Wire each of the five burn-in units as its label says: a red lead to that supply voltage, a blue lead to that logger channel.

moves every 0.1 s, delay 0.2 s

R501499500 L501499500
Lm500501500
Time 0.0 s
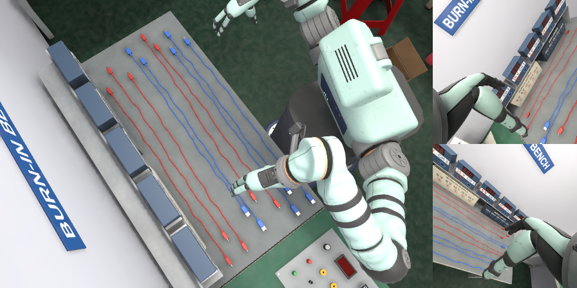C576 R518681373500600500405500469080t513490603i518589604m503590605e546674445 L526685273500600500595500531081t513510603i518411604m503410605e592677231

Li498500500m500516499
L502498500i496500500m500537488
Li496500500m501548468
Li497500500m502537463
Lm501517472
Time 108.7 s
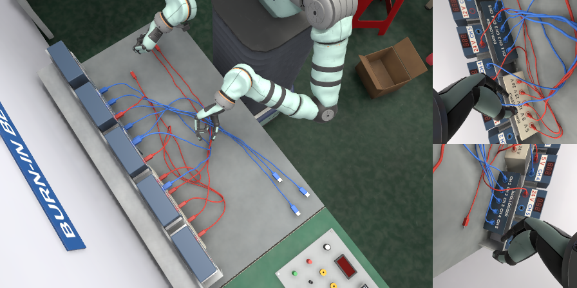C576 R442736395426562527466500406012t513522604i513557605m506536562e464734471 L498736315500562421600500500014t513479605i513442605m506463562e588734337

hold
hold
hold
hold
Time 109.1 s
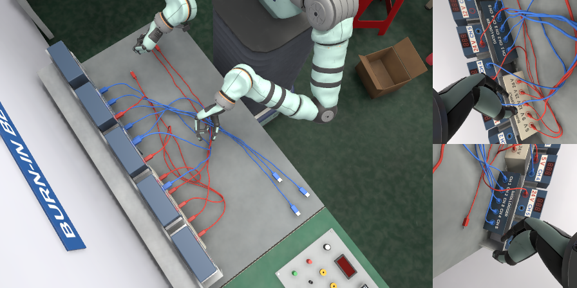C576 R441736396426562527466500406012t513522604i513557605m506536562e464734472 L498736315500561421600500500014t513479605i513442605m506463562e588734337

R500499500500501500500t500499500 L503498500
R498502499501504500500t500502500i500497499 L511498495502498502500
R496504496502508499500t501512497i501487496m500500498 L521499487505495503500
R494507493502511499500t500503499i500496499m500501500 L527500473505491504500
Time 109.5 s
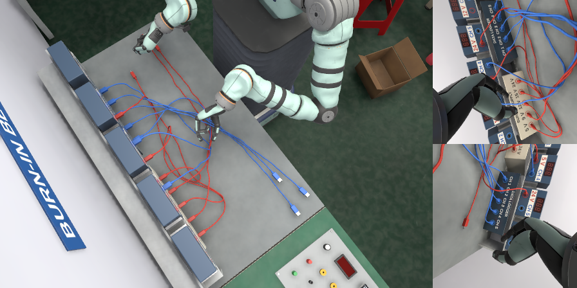C576 R441736395426562528465500406013t513521604i513557605m506536562e464734471 L498736315500562421600500500014t513479605i513442605m506463562e588734337

R492510490501513500500t501513496i502488496m500500498 L529502461505487504500
R489513488500515500500t499494502i499507502m500500501 L537504457504484503500
R488515487500516500500t499494502 L546505460502482502500
R488517487500516500500 L554507470501482501500
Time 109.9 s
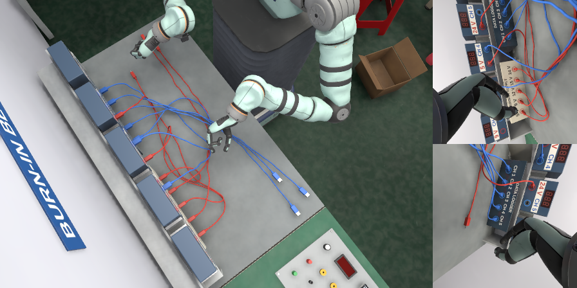C576 R439739393431562538453503412003t513528603i514550603m506537561e469736463 L507737306505567426599504510014t513479605i513442605m506463562e598731337

R488519489499516500500 L559510480500483501500e539492517
R489523490499514501500 L561516490499485500500
R491526492499511501500 L557522499499488499500
R494525496498507501500e499494490 L545528506499491497500
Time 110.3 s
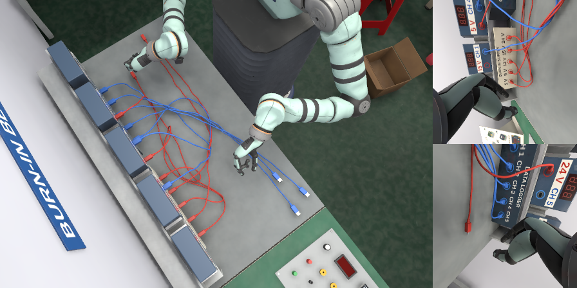C576 R433748387445562556431503428010t513523604i513556605m506536562e474734452 L532741289523570433592507538014t513479605i513442605m506463562e614728342

R497523499 L532533509498493496500
R498520501499500501500 L518534509497495496500
R499517501499500501500 L508532507497497495500
R500512501 L503524504497497494500
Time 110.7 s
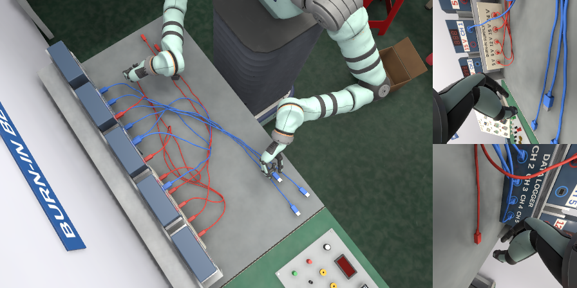C576 R431758385451561562423501437011t512522604i513556605m506536562e474732447 L551752290533569436587505550014t513479605i513442605m506463562e627727354

R501507501499501500500 L500516502497497494500
L499508502498498497500
hold
hold
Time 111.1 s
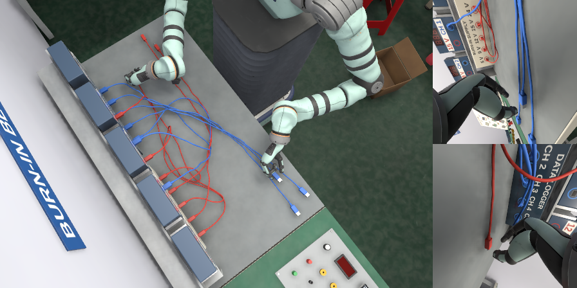C576 R431766385450561562422500437011t512522604i513556605m506536562e475732446 L555765292543562434584500555014t513479605i513442605m506463562e624732359

R500499501 L501498501
R500499501
hold
hold
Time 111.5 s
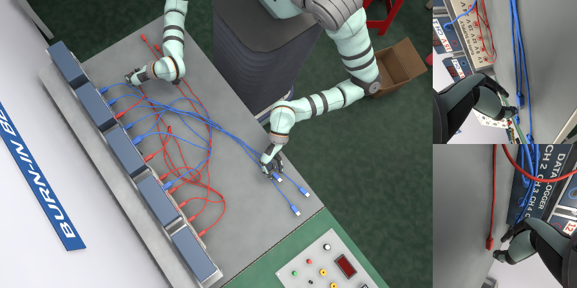C576 R431766385451561561422500437011t512522604i513556605m506536562e475732446 L555766292543562434583500555014t513479605i513442605m506463562e624732360

hold
R500499502
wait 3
R500502501 L500502501
R500506501500499500500 L500506501
R500508501 L500508501
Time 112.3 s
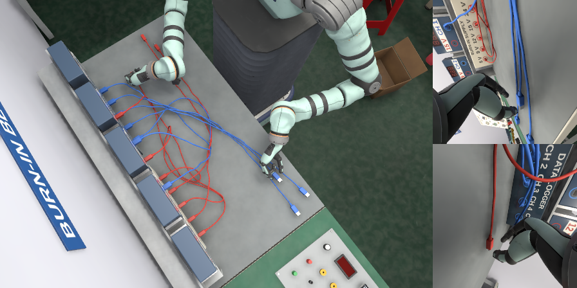C576 R431766385451561561422500437011t512522604i513556605m506536562e475733446 L555766292543562434583500555014t513479605i513442605m506463562e624732360

R500508502t500503500i500498500 L500508502t500496500i500503500
R500506502t500505500i500496500 L501506502t500494500i500505500
R500503501t500505500 L501503501i500505500
R500501501t500504500i500496500 L500501501t500495500i500506500
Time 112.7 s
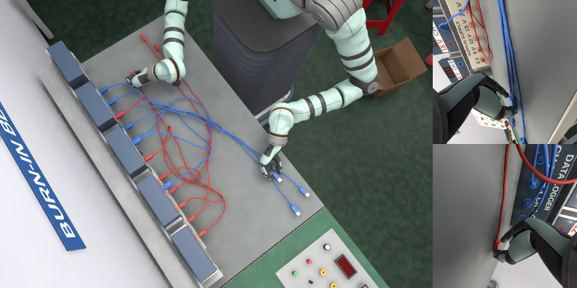C576 R431770385450561561423500437010t512523604i513555605m506536562e475733446 L555770292543562434583500555012t513477605i513443606m506463562e623733360

R501501501t500504500i500496500 L500500501t500495500i500506500
Rt500504500i500496500 Lt499499500i500506500
R500499501t500499500i500496500 Lt500496499i500504499
Rt500503499i500498499 Lt500492497i501507497m500500498
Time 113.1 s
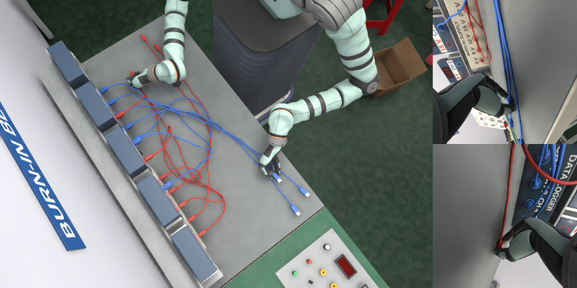C576 R431772385450561561423500437003t512528605i513551605m506536562e475733446 L555771292543562434583500555005t513473605i513448606m506463562e623733361

Rt501507498i501494498m500500499 Lt501488496i502511495m500500497
R500497501t501512496i501491496m500500497 L500497501i502511496
R500488502500498498500i501492497 L500486501i502510497m500500497e501497495
R500479502499497495500t501510497i501491497m500500497 L498473501t501490497m500500497e501496493
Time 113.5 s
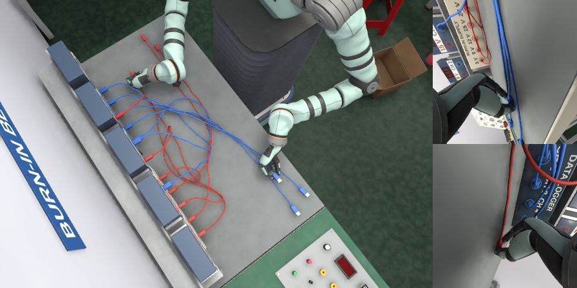C576 R431772385450561561423500437002t512528604i513550605m506536562e475733446 L555772292543562434583500555004t512472605i513449605m506463561e623733361

R500470502499497495500t501509497m500500497 L490463500499502500500t501491497i501509497e496498490
R500463501500495495500 L478458500499505500500m500500497e489500484
R499460500501489495500i501492497m500500497 L462461500500509500500e479502476
R498461500500483496500 L449467502500514501500
